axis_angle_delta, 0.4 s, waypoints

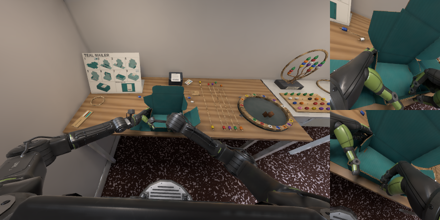R 434 -9 844, -7 6 -100, 100 -4 -8, 0, tips 15 38 125, 24 50 125, 8 51 124, -10 43 56, -22 42 51. L 500 77 844, 2 -87 -49, -99 -7 10, 96, tips 27 37 106, 21 -130 107, 4 -130 109, -12 -129 107, -30 -123 86. Base. Head 2 50. Camera 96 4 1417, 64 2 -77, 4 -100 0

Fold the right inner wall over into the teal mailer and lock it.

right position: 0.1 -0.1 3.4; rotation: -0.36 0.91 -0.20 0.6; gripper: 1.2; thumb: 0.0 -1.2 0.0; index: 0.0 1.3 0.0; middle: 0.1 1.3 0.0; ring: 0.0 0.0 0.1; little: 0.0 0.0 0.2
left position: 0.6 0.2 -0.6; rotation: 0.49 -0.82 -0.30 1.3; thumb: -1.2 -0.6 0.3; index: -0.1 0.4 0.2; middle: 0.0 0.2 0.1; ring: 0.0 0.4 0.2; little: 0.0 0.2 0.3
base: -0.1 0.0 0.0
